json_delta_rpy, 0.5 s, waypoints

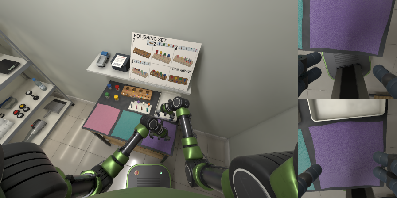R 485 -117 197, 0 0 -100, -29 -96 0, 69, tips 0 -44 145, 12 43 147, -12 43 147. L 332 -70 197, 0 0 -100, -29 -96 0, 70, tips 0 44 146, 12 -43 147, -12 -43 147. Base. Head 0 57. Camera 102 -1 1037, 54 0 -84, 0 -100 0

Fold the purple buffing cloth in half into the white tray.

{"right": {"position": {"x": -2.4, "y": 3.1, "z": -146.1}, "rotation": {"roll": 0.0, "pitch": -0.1, "yaw": 0.0}, "thumb": {"thumb_x": 0.0, "thumb_y": 0.5, "thumb_z": 0.4}, "index": {"index_x": 0.0, "index_y": 0.4, "index_z": 0.0}, "middle": {"middle_x": 0.0, "middle_y": 0.4, "middle_z": 0.0}}, "left": {"position": {"x": -1.8, "y": 5.9, "z": -145.5}, "rotation": {"roll": 0.1, "pitch": -0.3, "yaw": 0.5}, "thumb": {"thumb_x": 0.0, "thumb_y": 0.3, "thumb_z": 0.0}, "index": {"index_x": 0.0, "index_y": 0.1, "index_z": 0.0}, "middle": {"middle_x": 0.0, "middle_y": 0.1, "middle_z": 0.0}}, "base": {"forward": 0.1, "left": -0.1, "turn_left": 0.0}}
